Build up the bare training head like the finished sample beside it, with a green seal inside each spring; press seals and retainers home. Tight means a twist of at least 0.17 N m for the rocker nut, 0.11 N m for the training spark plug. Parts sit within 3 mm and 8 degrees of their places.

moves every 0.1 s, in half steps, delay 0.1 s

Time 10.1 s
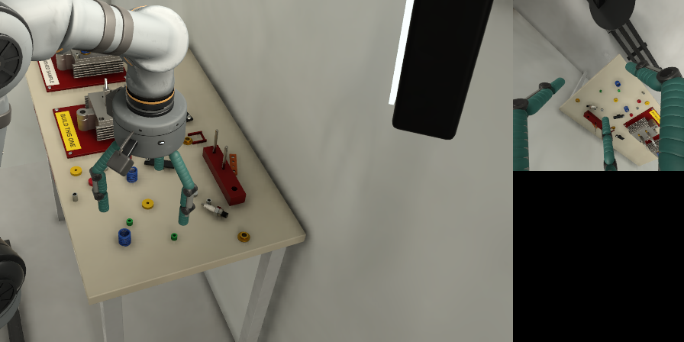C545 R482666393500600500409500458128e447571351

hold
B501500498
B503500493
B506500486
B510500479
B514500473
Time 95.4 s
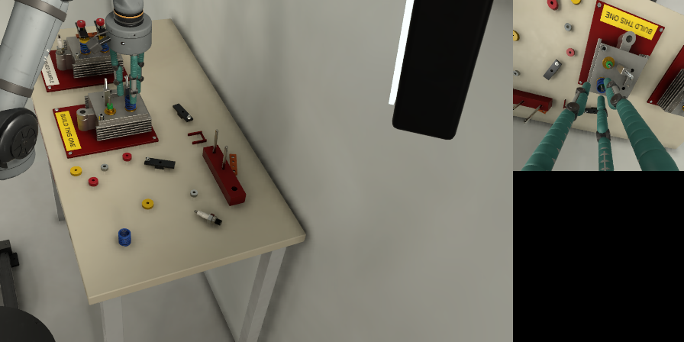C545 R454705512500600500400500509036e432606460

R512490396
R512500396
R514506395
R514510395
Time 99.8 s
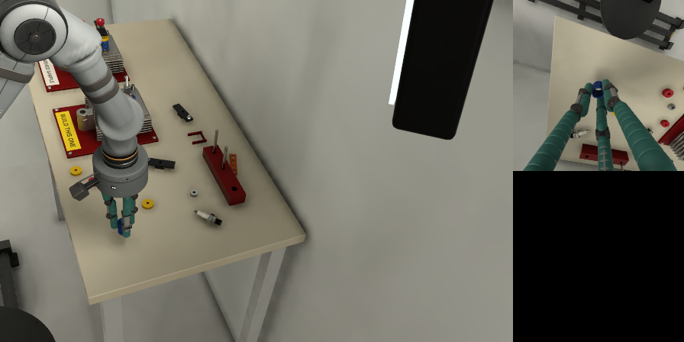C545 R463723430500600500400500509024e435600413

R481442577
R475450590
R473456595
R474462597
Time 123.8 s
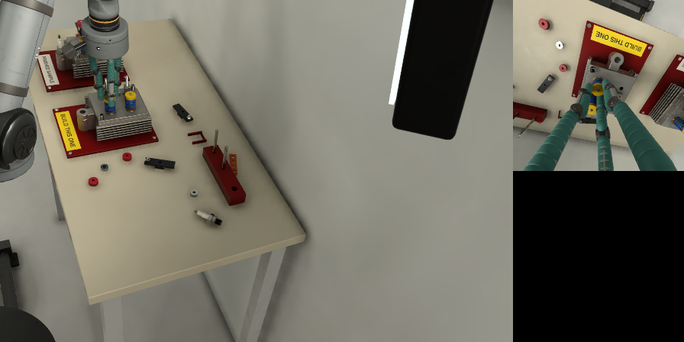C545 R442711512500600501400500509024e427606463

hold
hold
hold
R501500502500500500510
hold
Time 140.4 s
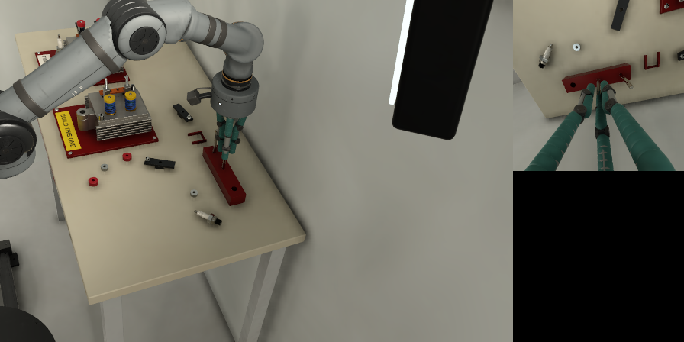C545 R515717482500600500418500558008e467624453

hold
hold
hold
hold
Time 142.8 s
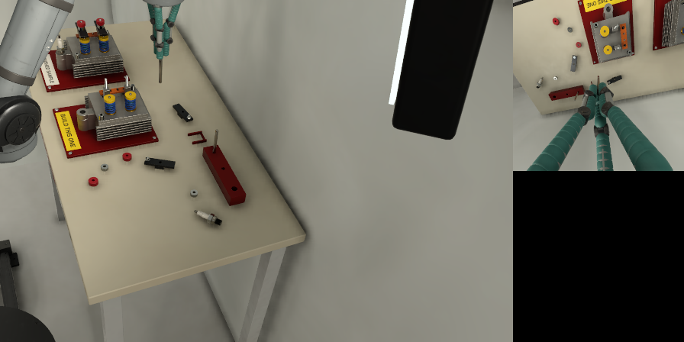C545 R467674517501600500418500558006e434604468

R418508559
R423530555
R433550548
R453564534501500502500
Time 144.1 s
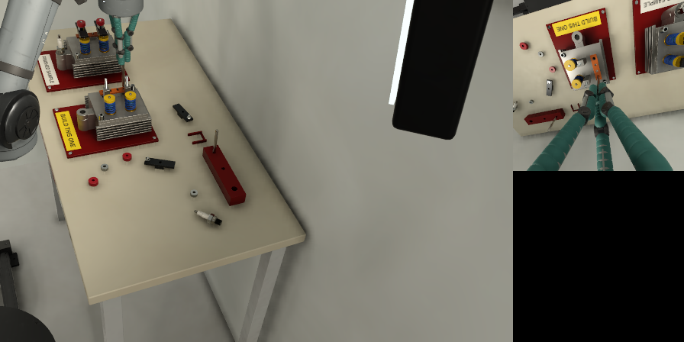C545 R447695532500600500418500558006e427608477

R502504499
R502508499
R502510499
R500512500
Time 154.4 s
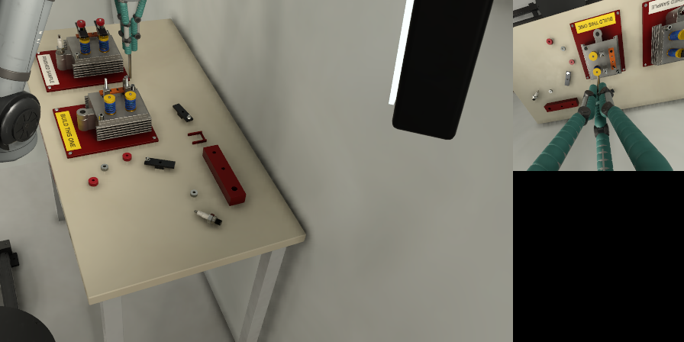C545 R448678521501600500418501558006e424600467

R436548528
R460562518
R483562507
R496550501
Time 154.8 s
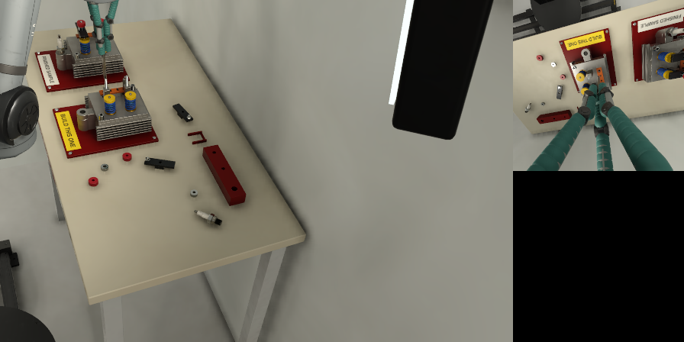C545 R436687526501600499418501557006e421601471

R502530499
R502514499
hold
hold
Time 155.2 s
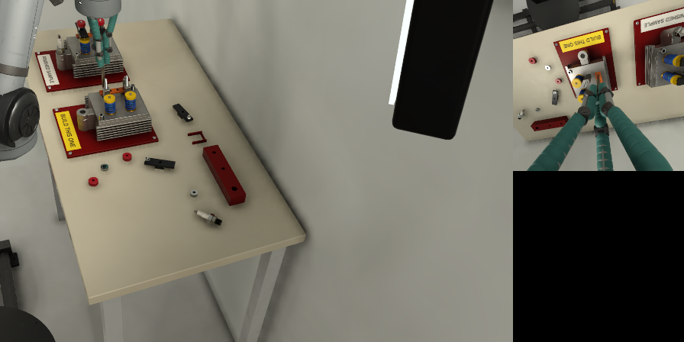C545 R435695526500600500418500558006e421603472

R500500500
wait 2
R502504499
R501506497
R499510498
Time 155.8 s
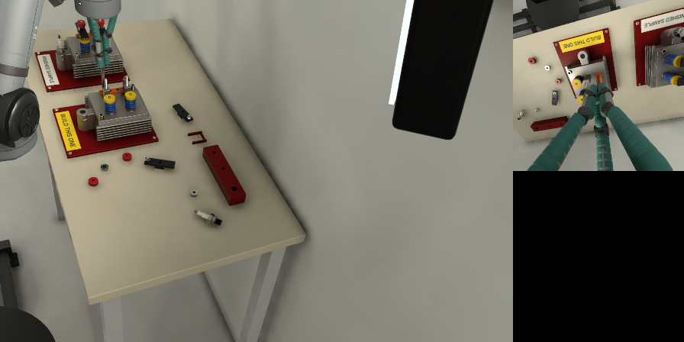C545 R435695526500600500418500558006e421603472

R500510500
R500512500
R500512500
R500512500
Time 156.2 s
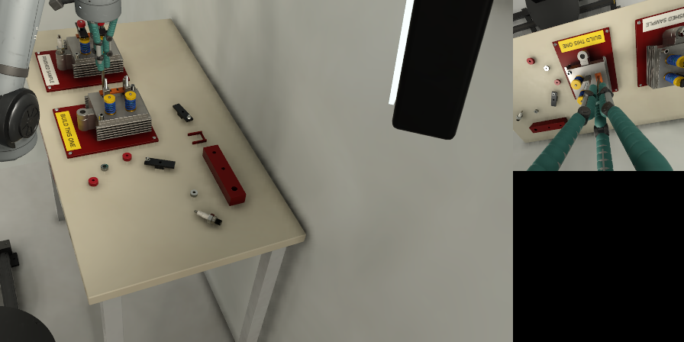C545 R435697526500600500418500557006e422603472

R500510500
R500510500
R500510500
R500512500
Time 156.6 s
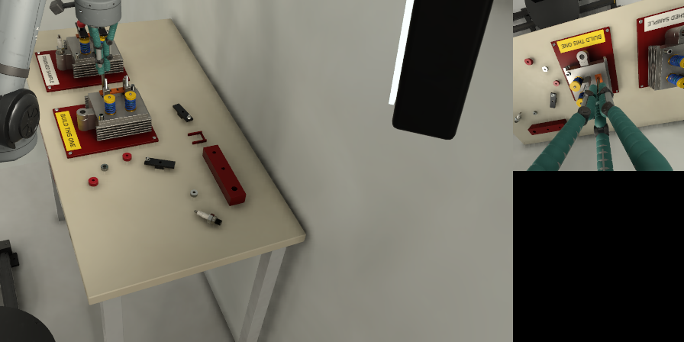C545 R435700526500600500418500558006e422604473

R500512500
R500512500
R500512500
R500512500
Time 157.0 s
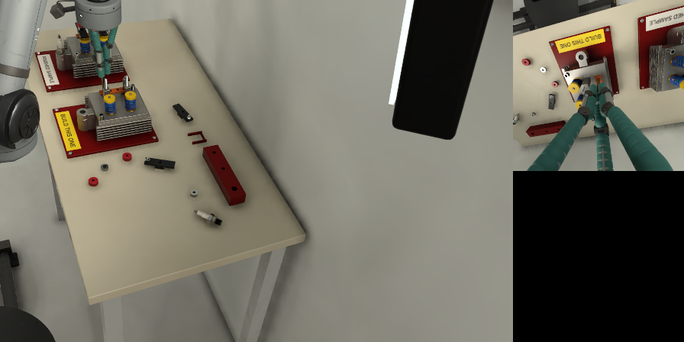C545 R435703526500600500418500557006e422605474

R500510500
R500510500
R500510500
R500512500
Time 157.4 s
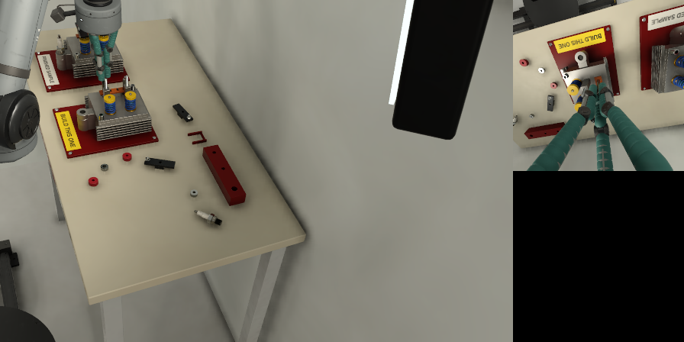C545 R435705526500600500418500558006e422606475

R500512500
R500512500
R500510500
R500510500
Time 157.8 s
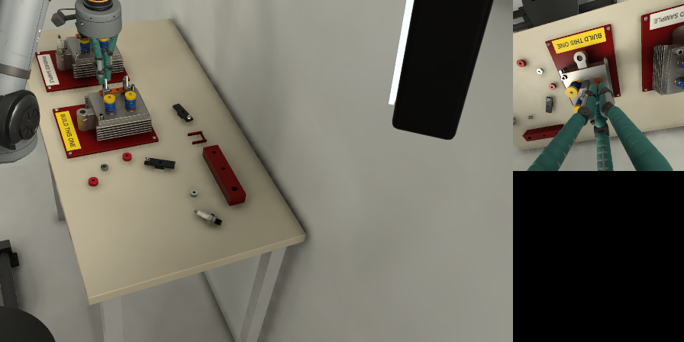C545 R435708526500600500418500558006e423607476

R500512500
R500512500
R500512500
R500510500
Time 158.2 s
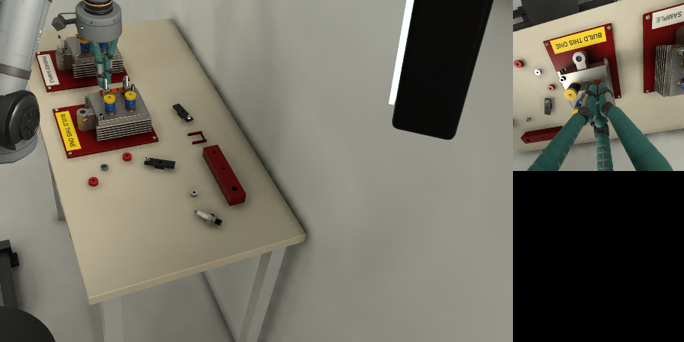C545 R436710526500600500418500558006e423607476

R500512500
R500512500
R500510500
R500510500
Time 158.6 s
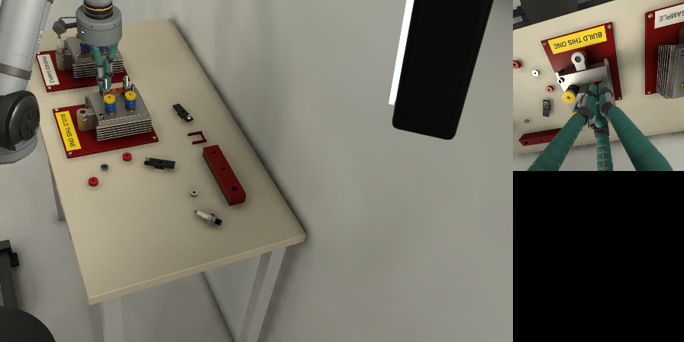C545 R435713526500600500418500557006e423608477

R500510500
R500508500
R500500500
hold
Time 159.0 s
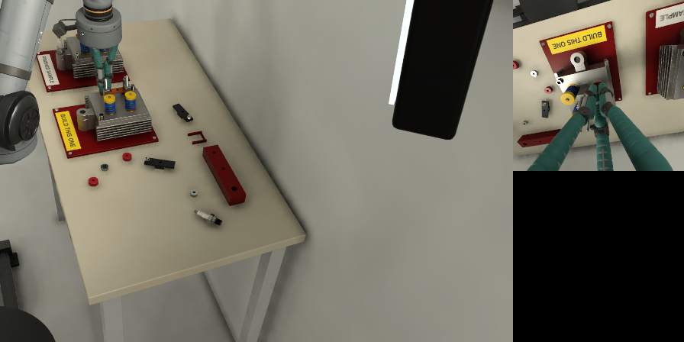C545 R435714526500600500418500558006e423609477

hold
hold
hold
hold
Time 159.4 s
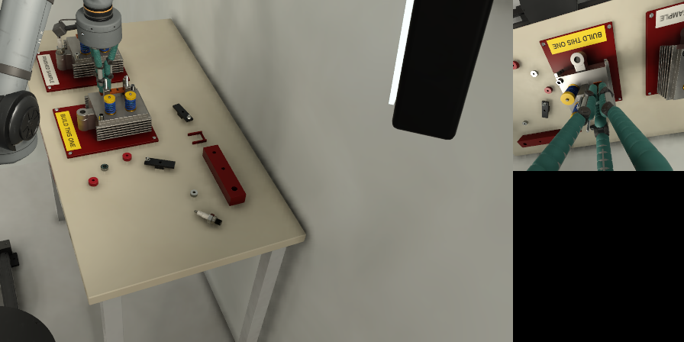C545 R435714526500600500418500558006e423609477

R502500499500500500510
R502500499500500500508
hold
hold
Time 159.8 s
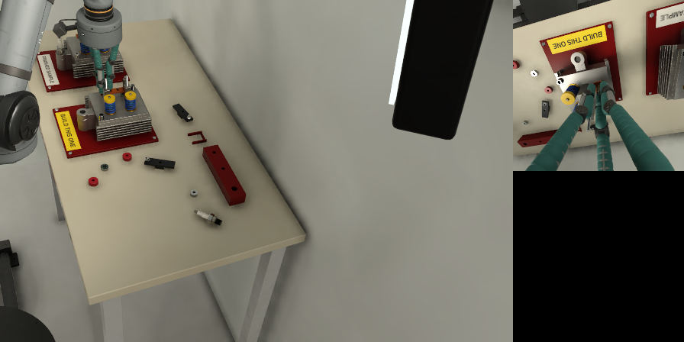C545 R436714526500600500418500558014e423609477

hold
R500482500
R500460500
R500438500
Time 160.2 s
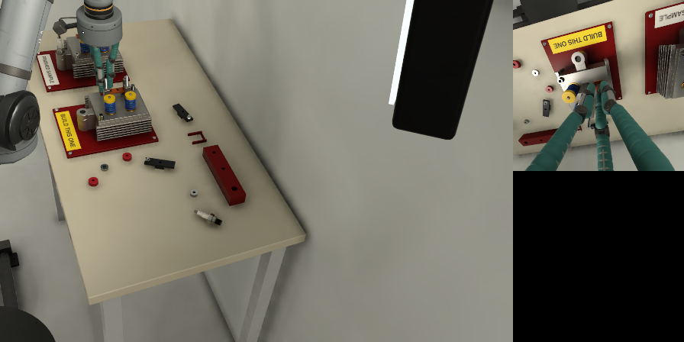C545 R436709526500600500418500558014e423607476

R501424497
R522428480
R548446457500498500538
R570480438
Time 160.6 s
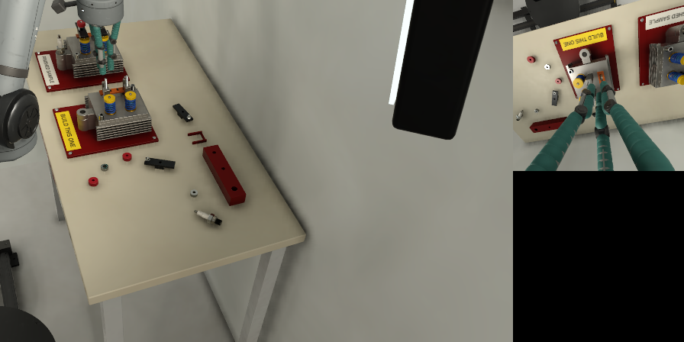C545 R439696523500600500418500557014e422603471

R577510428
R576532431
R573542434498498501500
R572550437
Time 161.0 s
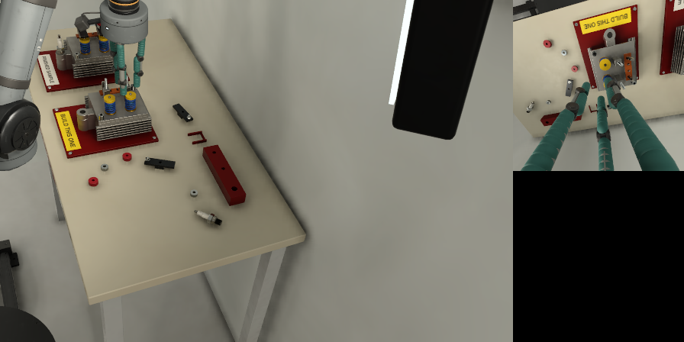C545 R456700507500600500417500556044e431601460

R570556438
R566562439499498498500
R561568443
R552570453
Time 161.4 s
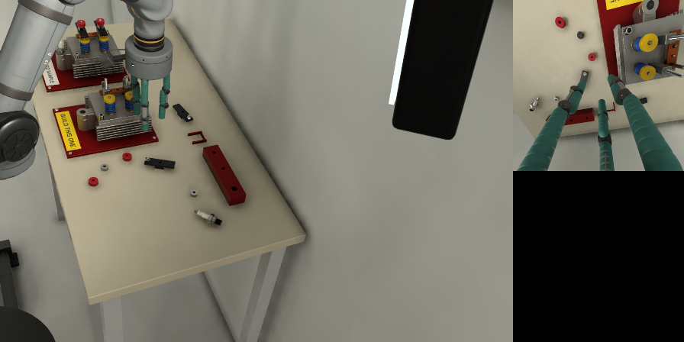C545 R470714494500600500417500555052e441606456

R542568464
R527560476
R514548486
R504528494
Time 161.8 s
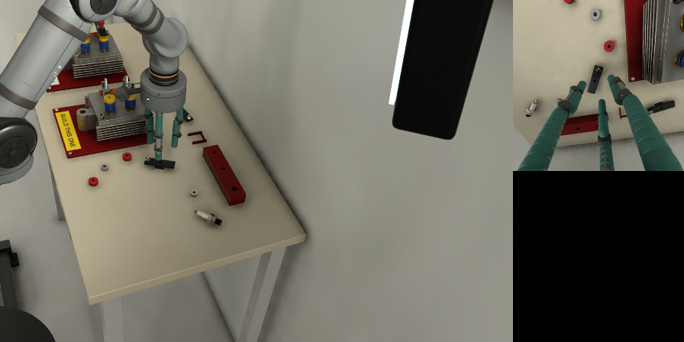C545 R477727488500600500417500555052e448612457

hold
hold
hold
R500518500
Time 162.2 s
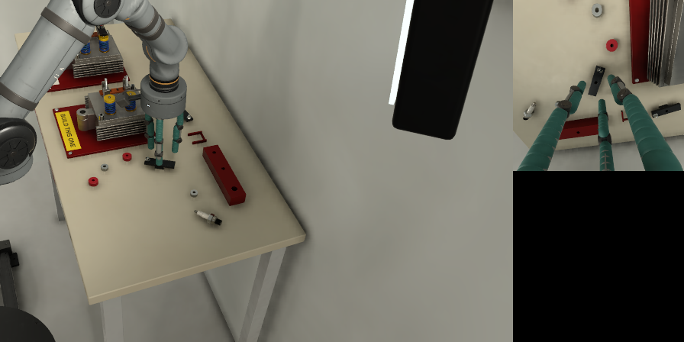C545 R477728488500600500417500555052e448612457

R498534501
R498538501
R500530500
R500516500
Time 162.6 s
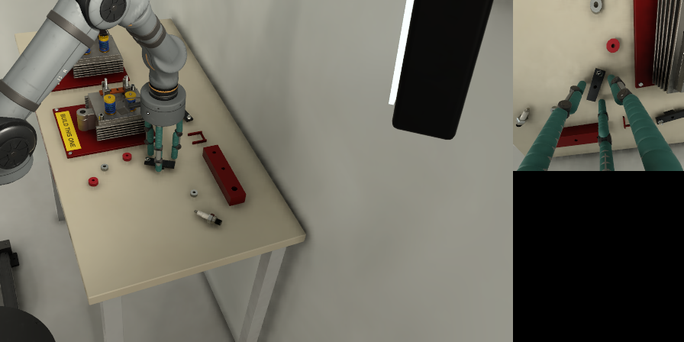C545 R476735488500600500417500555052e451616459

R500504500
R500500500
R500500500500498500473
hold
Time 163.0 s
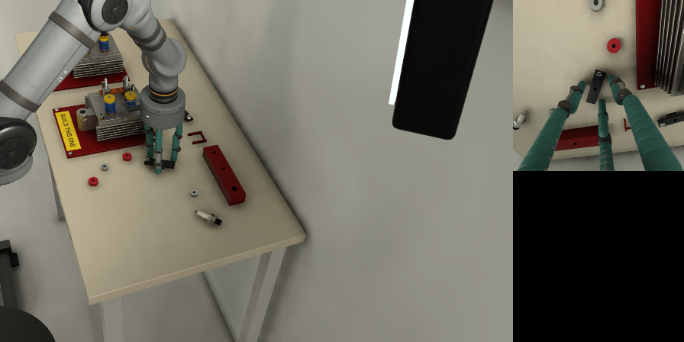C545 R476736488500600500416500555052e451617460

hold
hold
hold
hold
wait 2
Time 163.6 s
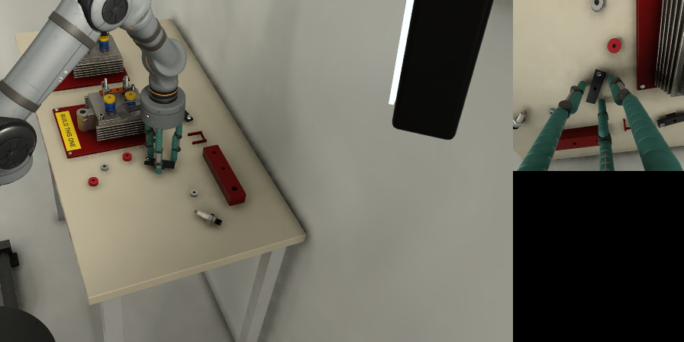C545 R476736488500600500416500554045e451617460

hold
hold
hold
hold
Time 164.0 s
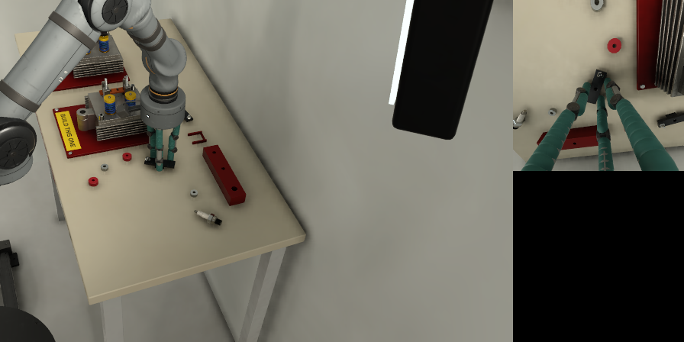C545 R476736488500600500416500554032e451617460

hold
hold
R500494500500502500504
R500478500
R497458503500504500500
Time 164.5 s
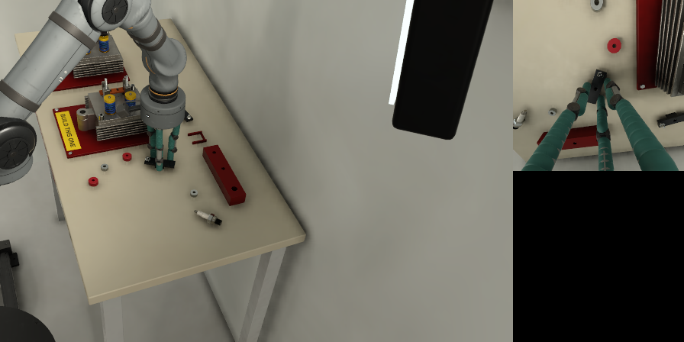C545 R476735488500600500417500555032e450616459

R491442510500518500500
R486432519500532500500
R481430529500538500500
R479432534500538500500
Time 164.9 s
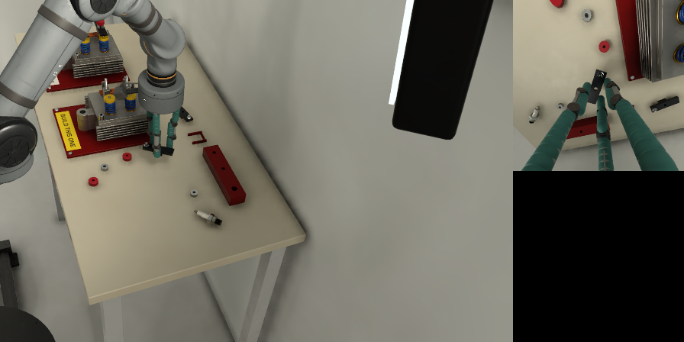C545 R475722491500600500426500568032e444608457

R474438538498538501500
R471442542498538501500
R469444547500538500500
R468448549500538500500
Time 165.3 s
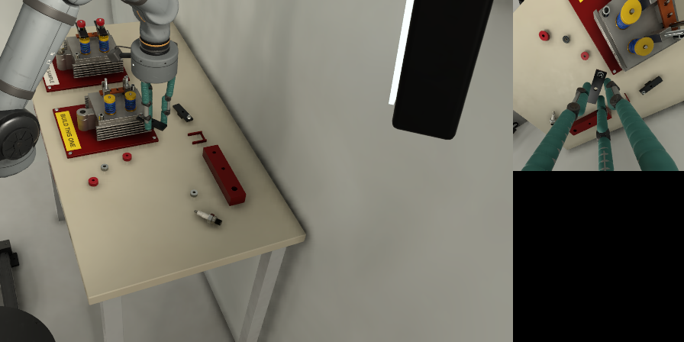C545 R469708499500600500449501586032e438604459

R466452550501538502500
R465456553501538502500e480500521
R462460556500538500500
R461464559500538500500
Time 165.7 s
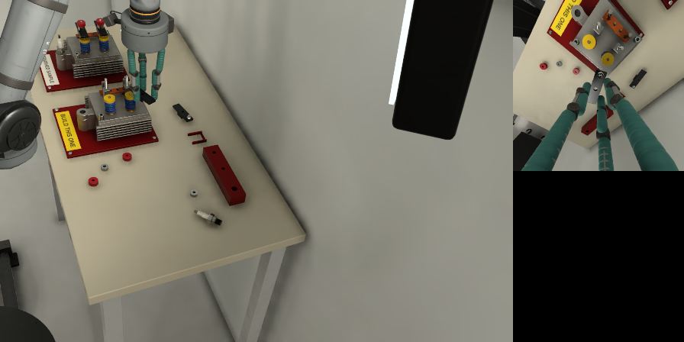C545 R462698510500600500475500597032e433603464

R460474561500538500500
R461488559500536500500
R470510544500528500500
R483528526502518499500
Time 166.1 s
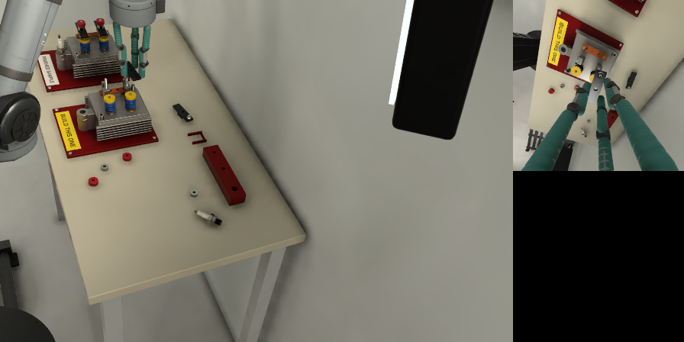C545 R453694523500600499502501600032e429605473

R494526511502510499500
R499514503
R500504500
hold
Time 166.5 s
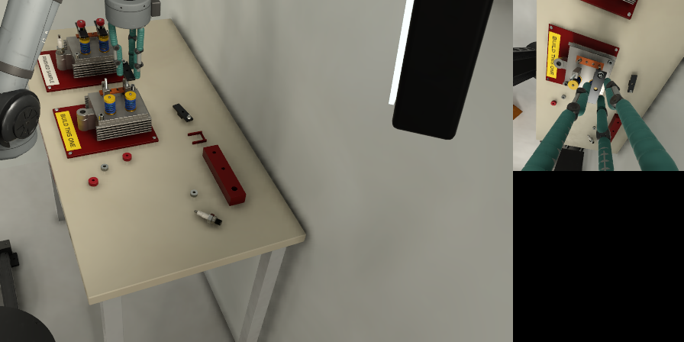C545 R452698525500600500509500600032e429606474

R500500500
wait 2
R499502498
R499506496500498500500
R499510496
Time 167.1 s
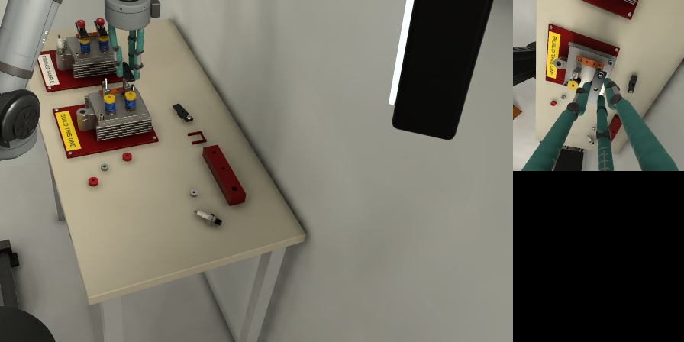C545 R452699525500600500509500600032e429606474

R499512498
R500512500
R500510500
R500510500
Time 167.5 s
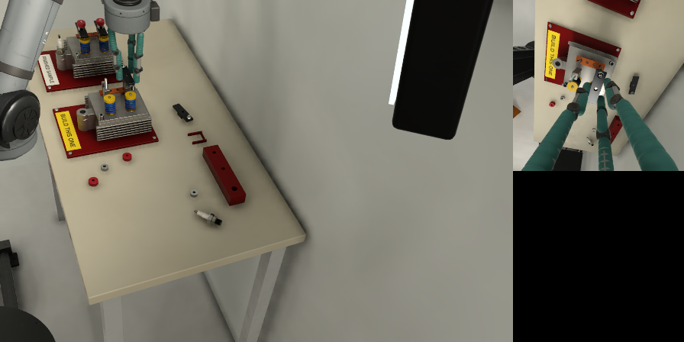C545 R452702525500600500508500600032e429606475

R500510500
R500512500
R500512500
R500510500
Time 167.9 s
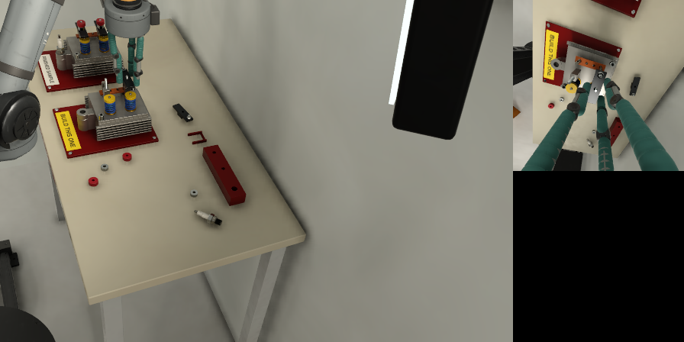C545 R452704525500600500508500600032e430607475

R500510500
R500512500
R500512500
R500510500
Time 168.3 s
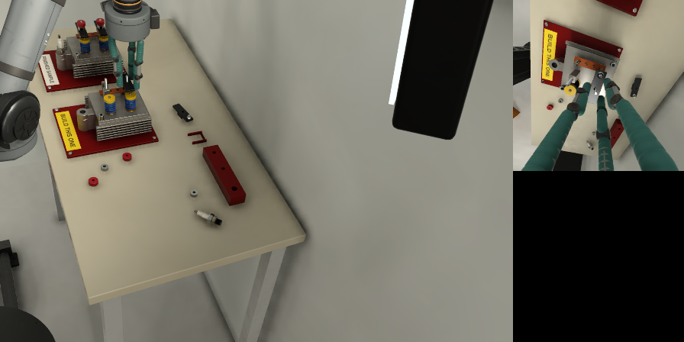C545 R452707525500600500508500600032e430608476

R500510500
R500510500
R500506500
R500500500
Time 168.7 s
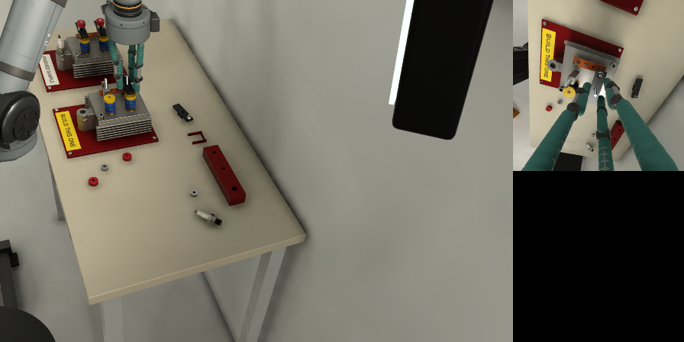C545 R452708525500600500508500600032e430608476

hold
hold
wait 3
R500500500500500500510
R500500500500500500508
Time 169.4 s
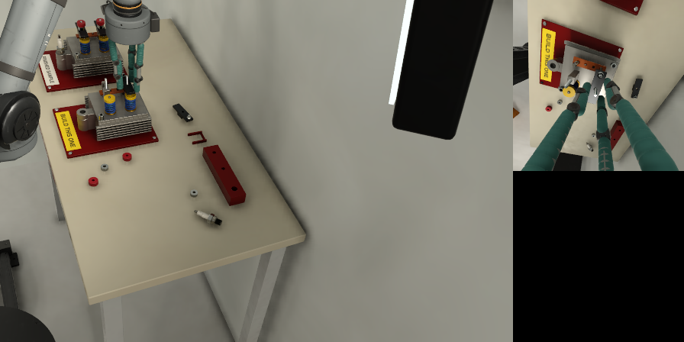C545 R452708525500600500508500600032e430608476

hold
hold
hold
R500486500
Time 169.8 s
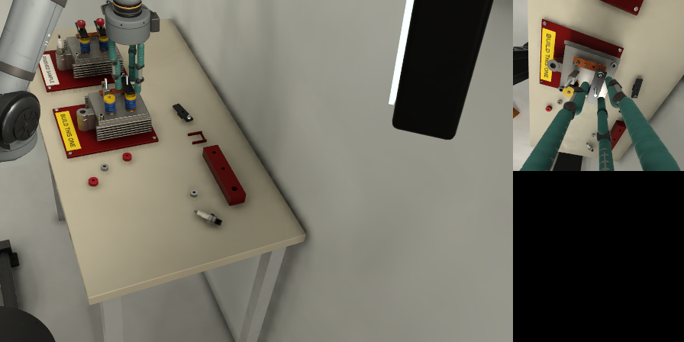C545 R452708525500600500508500600040e430608476

R500466500
R510448504500498500500
R526442511500496500512
R554464522500492500500
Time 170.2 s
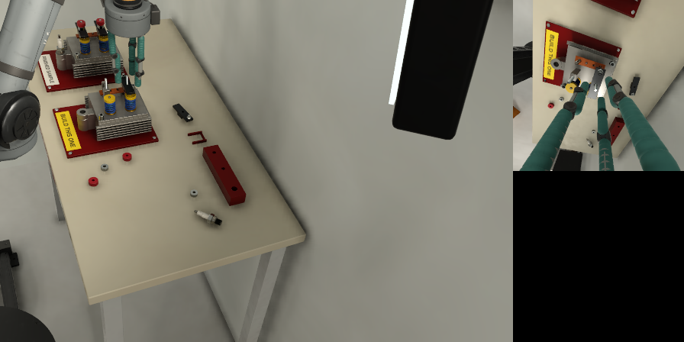C545 R453700525500600500507500600040e430606475

R577504532498488501500
R589540535498488501500
R588560536500488500500
R577570532502488499500
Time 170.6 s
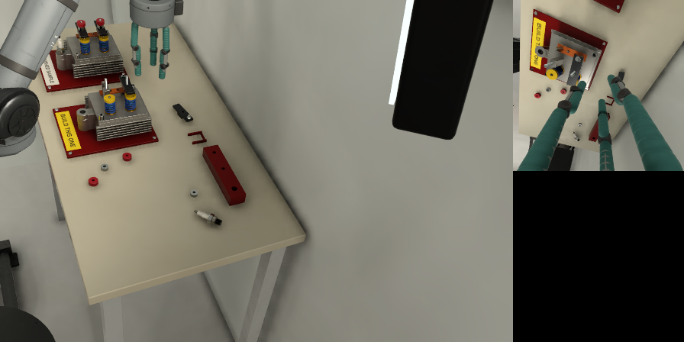C545 R469702532499600499499501600052e440618485

R571578527501488497500
R562580525501488497500
R549578521501490497500
R534566514501492497500
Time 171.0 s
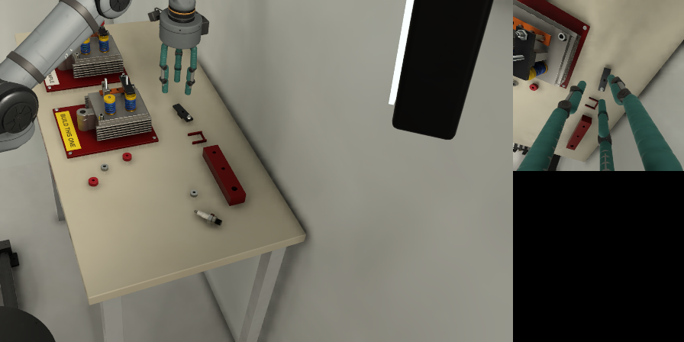C545 R483718537499600499490501600052e449635493

R520554507
R510536504504496499500
R505516502502498499500
hold
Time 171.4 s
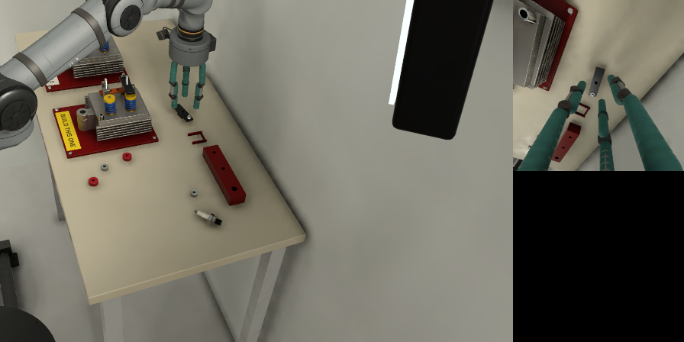C545 R487728538500600500487500599052e451641494

hold
R498504501
R499518498
R497534499
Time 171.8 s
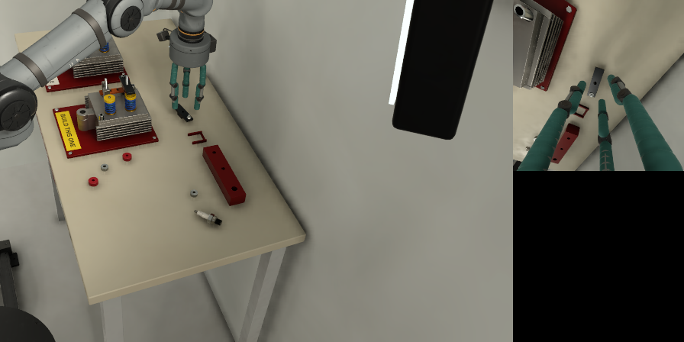C545 R487728539500600500487500599052e451641494

R497538499
R498532501500500500473
R500518500
hold
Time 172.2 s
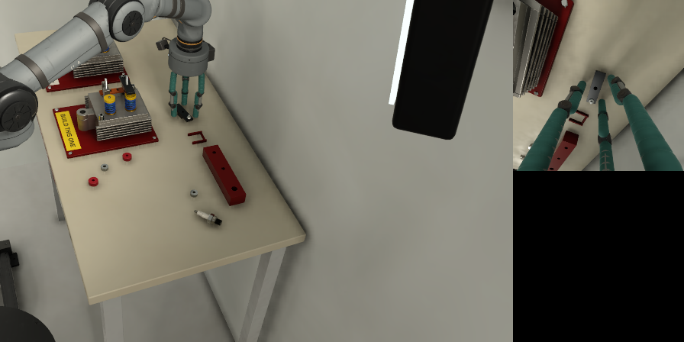C545 R486736538499600499487501599049e451644495

hold
hold
hold
hold
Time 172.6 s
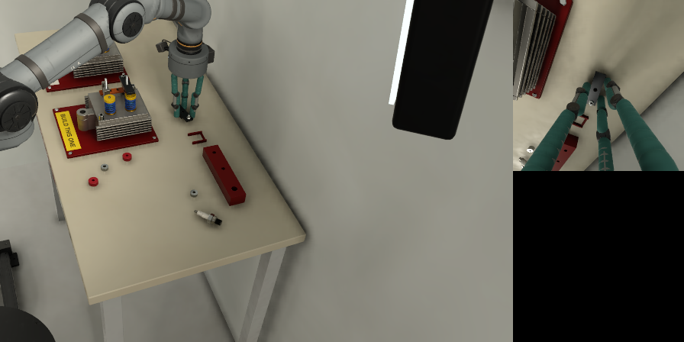C545 R486736538500600499487500599032e451644495

hold
hold
R502498499500500500504
R502494499
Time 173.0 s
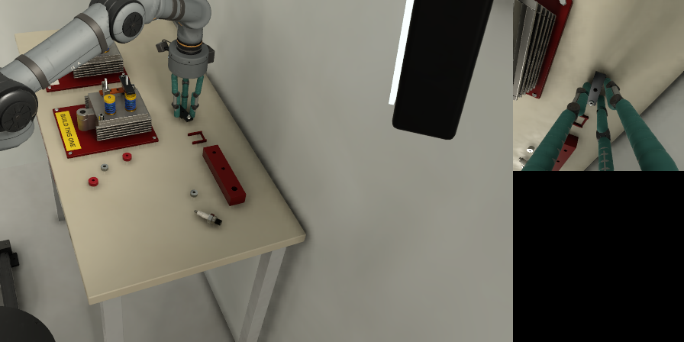C545 R487736538500600499487500599032e451644495

R500480500500498500500
R496462500500492500500
R490444497500464500500
R484434493500434500500
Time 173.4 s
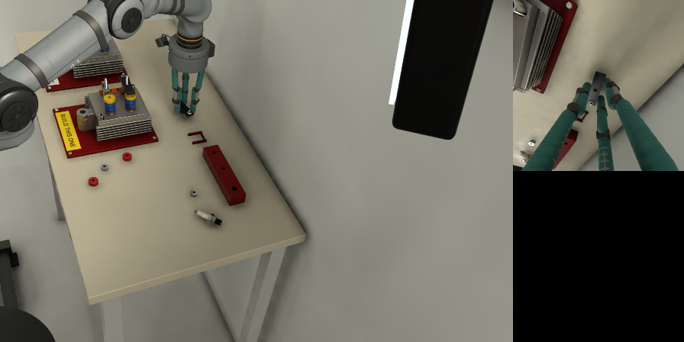C545 R486728538500600500476500597032e450639494

R476434488498420501500
R469436487498418501500
R462440485498418501500
R458442482498416501500
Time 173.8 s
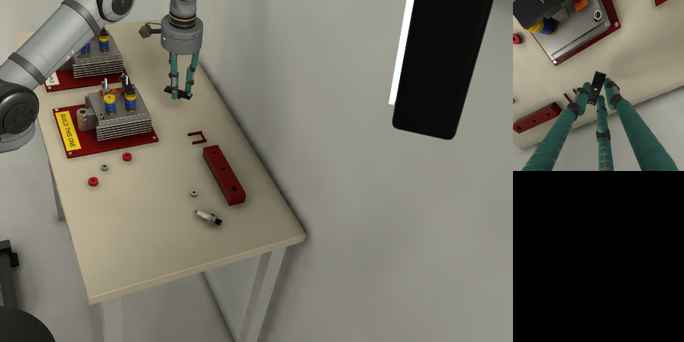C545 R480714536500600500425500566032e446627489

R453446480498416501500e473454470
R451450479499416503500
R448454478499416503500
R446456478499418503500
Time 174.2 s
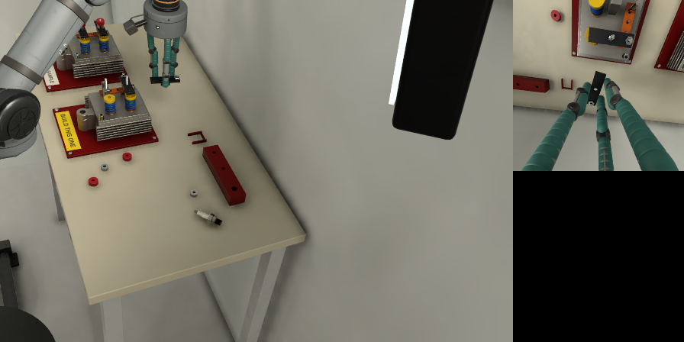C545 R471705532500600500401500517032e441619484

R444460477498418501500
R441462476498416501500
R440466474498416501500
R438470475498418501500
